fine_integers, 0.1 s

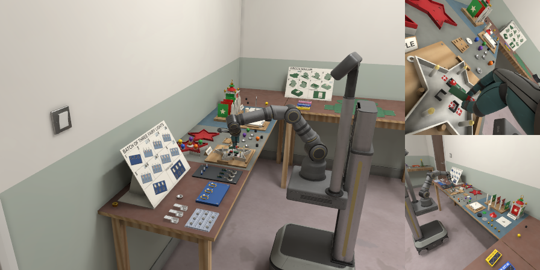R 498 78 856, 0 0 -100, -3 -100 0, 3, tips 13 29 104, 14 50 106, 5 38 52. Base. Camera 28 1827 1640, 33 -87 -37, -93 -36 -1
49775,7833,85625,-31409,521,24,296,1298,2860,10413,1401,5031,10560,534,3802,5250,0,0,0

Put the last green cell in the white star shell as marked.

49773,7820,85649,-31406,476,21,0,1405,3644,10121,1460,4116,10234,531,3758,5280,1,2,0
